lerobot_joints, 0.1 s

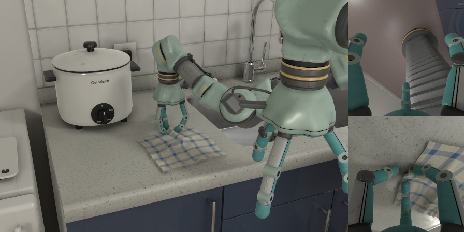R joints 52 27 58 68 84 149 -45, 400 -650 864, 0 0 -100, -4 100 0, 31, tips 0 -24 146, 20 12 146, -20 11 146. L joints 107 10 -92 95 -109 110 -41, 452 -21 1075, 0 0 -100, 0 -100 0, 142, tips 0 82 147, 71 -41 147, -71 -41 147. Torso joints 375. Camera 784 371 1398, -33 -85 -41, -93 37 0
{"right_j1.pos": 51.6, "right_j2.pos": 26.5, "right_j3.pos": 58.3, "right_j4.pos": 68.4, "right_j5.pos": 84.4, "right_j6.pos": 149.5, "right_j7.pos": -45.3, "right_grip.pos": 22, "right_thumb_x.pos": 0.0, "right_thumb_y.pos": -24.1, "right_thumb_z.pos": 146.4, "right_index_x.pos": 20.3, "right_index_y.pos": 11.5, "right_index_z.pos": 145.7, "right_middle_x.pos": -20.1, "right_middle_y.pos": 11.1, "right_middle_z.pos": 145.7, "left_j1.pos": 106.9, "left_j2.pos": 10.4, "left_j3.pos": -91.6, "left_j4.pos": 94.6, "left_j5.pos": -108.9, "left_j6.pos": 109.7, "left_j7.pos": -41.4, "left_grip.pos": 100, "left_thumb_x.pos": 0.0, "left_thumb_y.pos": 82.0, "left_thumb_z.pos": 146.6, "left_index_x.pos": 71.1, "left_index_y.pos": -41.0, "left_index_z.pos": 146.5, "left_middle_x.pos": -71.1, "left_middle_y.pos": -41.0, "left_middle_z.pos": 146.5, "t1.pos": 374.7}

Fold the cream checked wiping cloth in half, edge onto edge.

{"right_j1.pos": 51.9, "right_j2.pos": 25.6, "right_j3.pos": 59.5, "right_j4.pos": 69.0, "right_j5.pos": 84.0, "right_j6.pos": 148.2, "right_j7.pos": -45.2, "right_grip.pos": 18, "right_thumb_x.pos": 0.0, "right_thumb_y.pos": -19.7, "right_thumb_z.pos": 146.4, "right_index_x.pos": 17.7, "right_index_y.pos": 10.2, "right_index_z.pos": 146.8, "right_middle_x.pos": -17.1, "right_middle_y.pos": 10.1, "right_middle_z.pos": 146.8, "left_j1.pos": 106.9, "left_j2.pos": 10.3, "left_j3.pos": -91.6, "left_j4.pos": 94.4, "left_j5.pos": -108.8, "left_j6.pos": 109.8, "left_j7.pos": -41.5, "left_grip.pos": 100, "left_thumb_x.pos": 0.0, "left_thumb_y.pos": 82.0, "left_thumb_z.pos": 146.6, "left_index_x.pos": 71.1, "left_index_y.pos": -41.0, "left_index_z.pos": 146.5, "left_middle_x.pos": -71.1, "left_middle_y.pos": -41.0, "left_middle_z.pos": 146.5, "t1.pos": 374.4}
